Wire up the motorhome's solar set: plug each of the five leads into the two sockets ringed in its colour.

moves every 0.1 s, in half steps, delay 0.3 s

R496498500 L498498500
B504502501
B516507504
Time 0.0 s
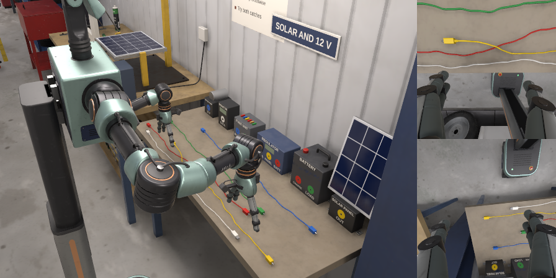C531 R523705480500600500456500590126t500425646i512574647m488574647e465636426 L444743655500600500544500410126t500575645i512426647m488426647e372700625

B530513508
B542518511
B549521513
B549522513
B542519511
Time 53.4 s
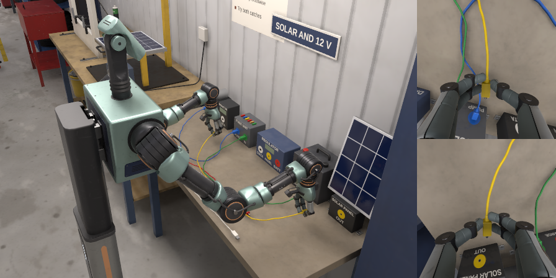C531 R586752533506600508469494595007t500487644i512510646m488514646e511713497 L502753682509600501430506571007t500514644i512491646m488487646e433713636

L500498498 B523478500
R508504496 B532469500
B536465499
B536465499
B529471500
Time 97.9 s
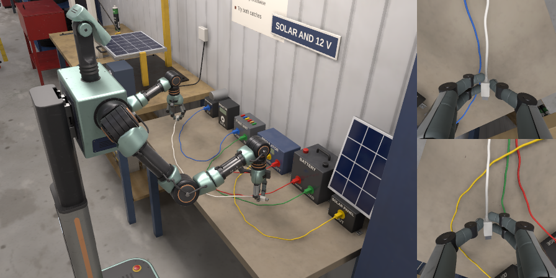C531 R546752556507600500534498594007t500488644i512510646m488515646e472717522 L453752723503600506402502521007t500512644i512490645m488485646e385716676

R496496550502464498500 L539496474500534498500
R490498548502464498500 L535498471500536498500
R486498545502466500500 L531498469500536498500
R482498541502468500500 L525498465500532498500
R479498537502472500500 L519498467500528500500
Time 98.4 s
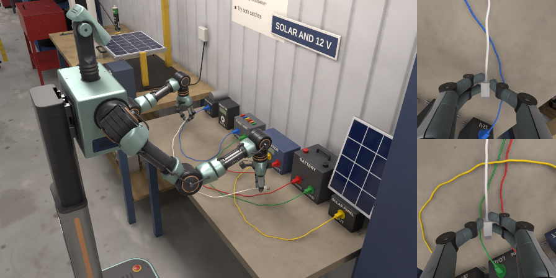C531 R548752571508600504501496600007t500488644i512510646m488515646e474715535 L465752718506600504415503552007t500512644i512490645m488485646e397714672

R481498527502480500500 L513498473500522500500
R485498519502486500500 L509496480500516498500
R492498510500492500500 L504498488
R496498502
hold
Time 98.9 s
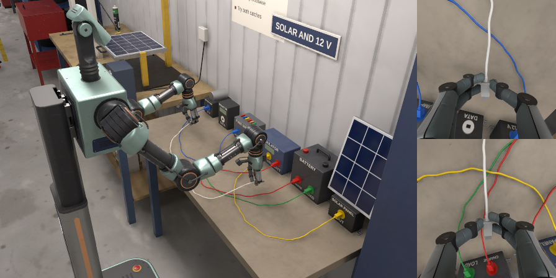C531 R544752581507600507476495597007t500488644i512510646m488515646e472715541 L472752710508600502432504573007t500512644i512490645m488485646e402714667

R498498498
hold
B501500500
B506504500
B517513500
B528523499
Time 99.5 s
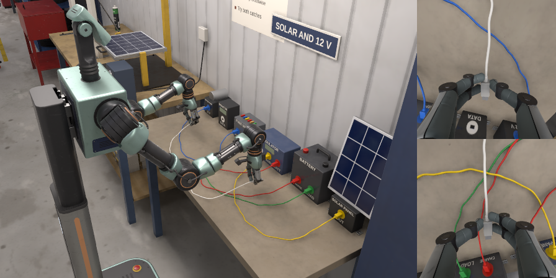C531 R544752582506600507473495596007t500488644i512510646m488515646e471715542 L472752709508600502433504574007t500512644i512490645m488485646e402715666

B537531499
B543536500
B546538500
B543535499
B537530499
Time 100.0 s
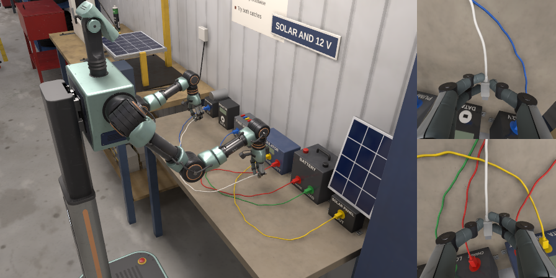C531 R550752597506600507474495596007t500488644i512510646m488515646e477715555 L479752724508600503433504574007t500512644i512490645m488485646e408714679

B528523500
B518515500
hold
hold
hold
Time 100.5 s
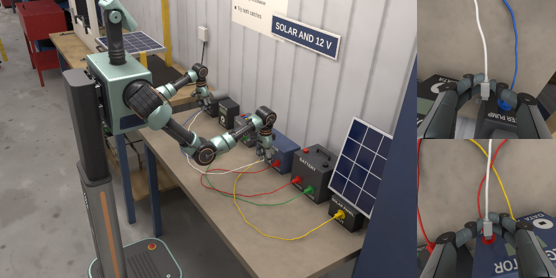C531 R560752622506600507474495596007t500488644i512510646m488515646e487716581 L488753750508600502433504574007t500512644i512490645m488485646e417715705

hold
hold
hold
hold
hold
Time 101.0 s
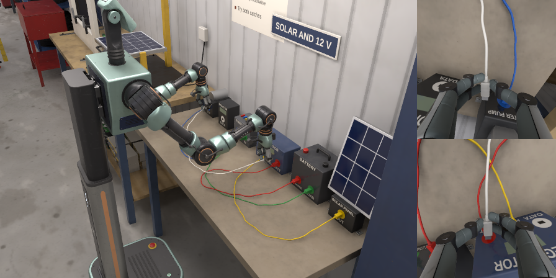C531 R560752621506600507474495596007t500488644i512510646m488515646e487716583 L488752749509600503433504574007t500512644i512490645m488485646e418715707

hold
hold
hold
R489498518500496500500 L507498484500504500500
R477498537500490500500 L517498467500510500500
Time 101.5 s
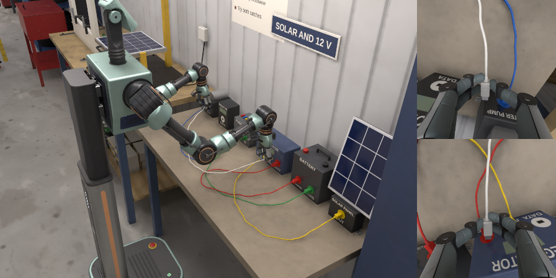C531 R560752622506600507474495596007t500488644i512510646m488515646e488715583 L489752750509600502433504574007t500512644i512490645m488485646e418715707

R466498553500484500500 L524498451498516500500
R459498566502482500500 L530498439498518500500
R455498572502480500500 L533498433500520500500
R457500574500480500500 L533504433500522500500
R467514565500482500500 L532518449498516500500
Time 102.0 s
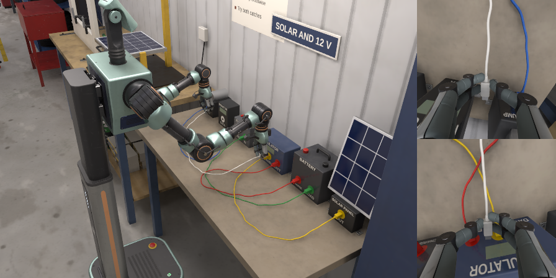C531 R555752631506600508465495594007t500488644i512510646m488515646e485716589 L493752742508600501440505580007t500512644i512490645m488485646e421715703

R482530549502488500500 L525530469498510500500
R493534528502494500500 L518532487
R502528512 L510526498
R502516502 L502514500
R500504498500500500500
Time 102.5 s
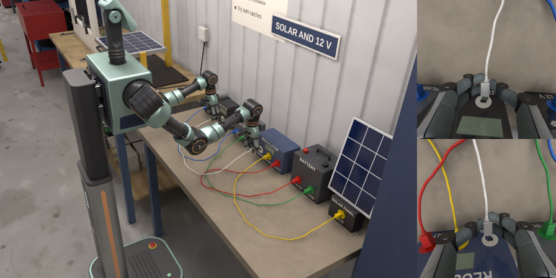C531 R547757648504599509452494587007t500488644i512510646m488515646e478715601 L501757729508600498452505588007t500512644i512490645m488485646e428715693

hold
hold
R504496500 L504498502
R510496504 L510496506500502498500
R510496504500498500500 L510496508
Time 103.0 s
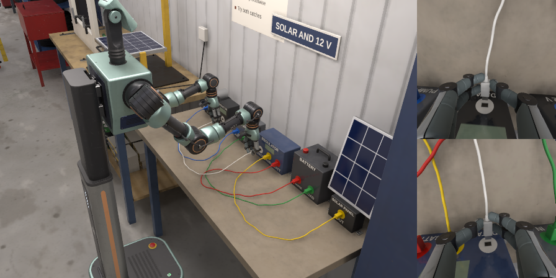C531 R548760649504599509451494587007t500488644i512510646m488515646e478714601 L502760729508600499452505588007t500512644i512490645m488485646e428715693

R510496504 L508496506
R508496504 L510496506
R508496506 L510498506
R508498506 L508496506
R508498504 L508496504
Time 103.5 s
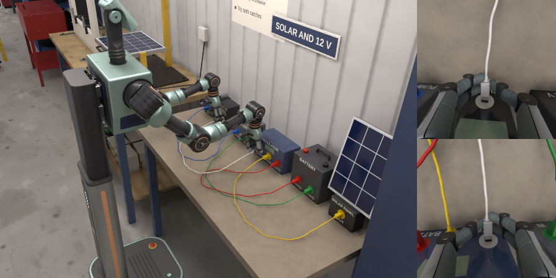C531 R551760651504599509450494587007t500488644i512510646m488515646e481712602 L505760730509600498453506588007t500512644i512490645m488485646e430713694

R508496504 L506496502502500500500
L504498502
R504496502
hold
hold
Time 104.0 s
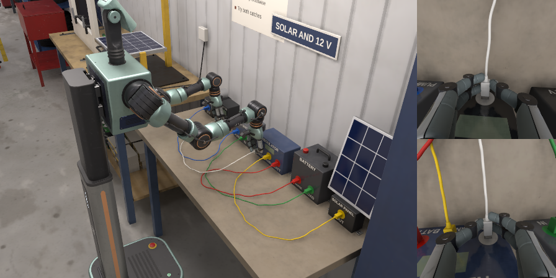C531 R552760651503600509450494587007t500488644i512510646m488515646e483710603 L507760731509600499453505588007t500512644i512490645m488485646e432711695

R512496508 L512496508
R520496511 L520496511
R525498513 L523498513
R529496515 L527496515
R533496519 L531498517
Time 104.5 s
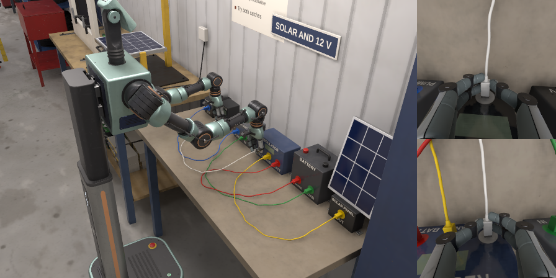C531 R553760652503600509450494587007t500488644i512510646m488515646e484709603 L508760732508600498453505588007t500512644i512490645m488485646e433710696

R529498517 L529496517
R529498517 L529496517
hold
hold
R520498511 L518496511
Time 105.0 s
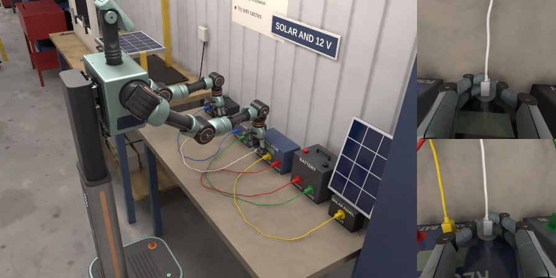C531 R554760653502600508450494587007t500488644i512510646m488515646e488704605 L509760732507600498453505588007t500512644i512490646m488485646e436705698

R510498506 L510496506
R502498500 L502496502
R496498496 L496496498
R494498496 L492496496
R492498494 L492496496
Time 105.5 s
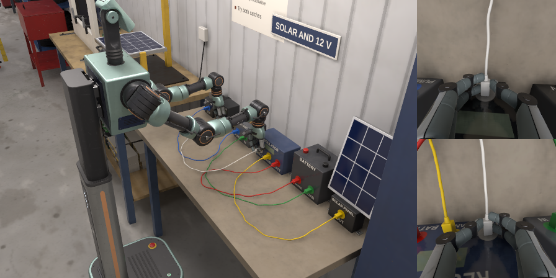C531 R554760653503600509450494587007t500488644i512510646m488515646e487706604 L509760732508600498453505588007t500512644i512489646m488485646e435707697

L492496496
hold
hold
R494498496t500520490i500484493m500483493 L494496496t500480490i500516493m500517493
R496498496t500508496i500494497m500492497 L496496498t500492496i500506497m500508497
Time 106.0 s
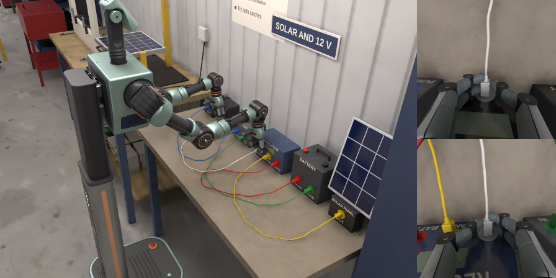C531 R554760652504599509450494587007t500488644i512510646m488515646e484709603 L509760732509600499453505588007t500512644i512489646m488485646e433710696

R496498498t500495500i500507500m500503500 L496496498t500505500i500493500m500497500
R498498498t500490502i500511501m500506501 L498496498t500510501i500489501m500493500
Rt500489501i500512501m500507500 Lt500511501i500488501m500493500
R498494498i500508501 L498494500i500492501
R496480498t500497500i500503500m500502500 L496482498t500503501i500497501m500498501
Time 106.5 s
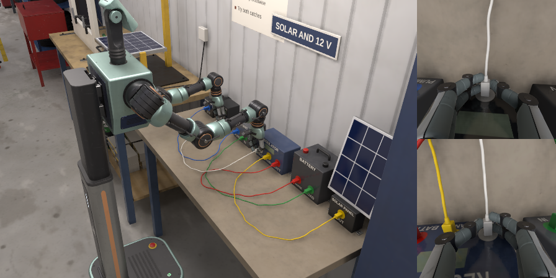C531 R554760652504599509450494587012t500486644i512513645m488517646e484709603 L509760732509600499453505588012t500514644i512487645m488483646e433710696

R492462494 L492464494
R479446483502500498500 L478448489502500498500t500499500i500501500
R469436471502500494500 L463438483504500496500m500501500
R454444454504500488500 L443444476508500490500
R446460440505502484500 L427458471509498486500
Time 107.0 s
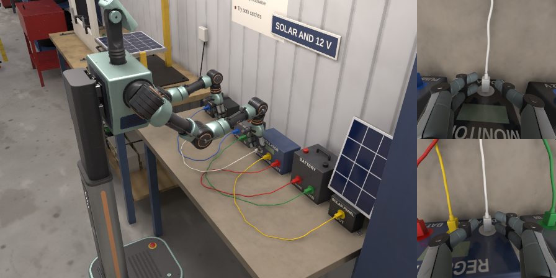C531 R553755652504599510450494587028t500477645i512522646m488522647e484709603 L508755732509600499453505588028t500523646i512478647m488478647e433710696

R439470430505502482500 L417470467511498486500
R437472424505500480500 L411470468513498483500
R439474426505500482500 L413472467513498483500
R441474428505502482500 L417474469513498483500
R452478440505502484500 L433478475512498488500
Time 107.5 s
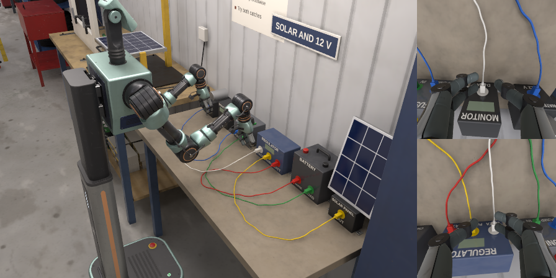C531 R540742637518597514451497587027t500477645i512522646m488522647e469722597 L490743725521598508453503588027t500523645i512478647m488478647e419722687

R464484455504500488500 L449484482508498492500
R479490475502500494500 L472490489506500496500
L490496496502500498500
hold
hold
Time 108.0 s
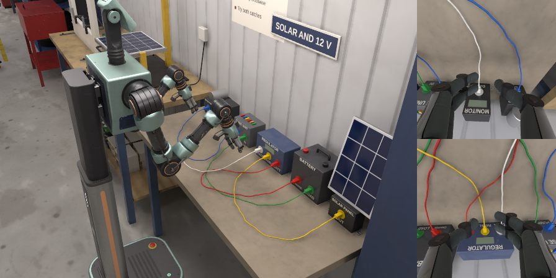C531 R527737621532593519451500587027t500477645i512522646m488522647e451731585 L472737719533593518451500587027t500523645i512478647m488478647e400731677

hold
hold
hold
hold
R498498500
